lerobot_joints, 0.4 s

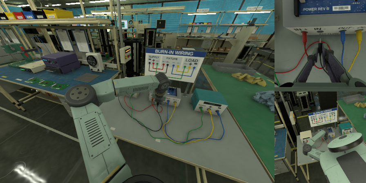R joints -51 106 86 112 91 75 -51, 759 -65 56, 35 -6 -93, -21 -98 -2, 12. Torso joints 573. Base. Camera 243 13 519, 80 12 -58, 15 -99 0
{"j1.pos": -51.5, "j2.pos": 105.9, "j3.pos": 86.2, "j4.pos": 112.4, "j5.pos": 90.7, "j6.pos": 74.7, "j7.pos": -51.5, "grip.pos": 10, "t1.pos": 573.4, "forward.pos": 0.0, "left.pos": 0.0, "turn_left.pos": 0.0}

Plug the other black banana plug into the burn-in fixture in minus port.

{"j1.pos": -50.4, "j2.pos": 106.0, "j3.pos": 86.9, "j4.pos": 111.3, "j5.pos": 91.3, "j6.pos": 74.7, "j7.pos": -53.5, "grip.pos": 0, "t1.pos": 573.4, "forward.pos": 0.0, "left.pos": 0.0, "turn_left.pos": 0.0}
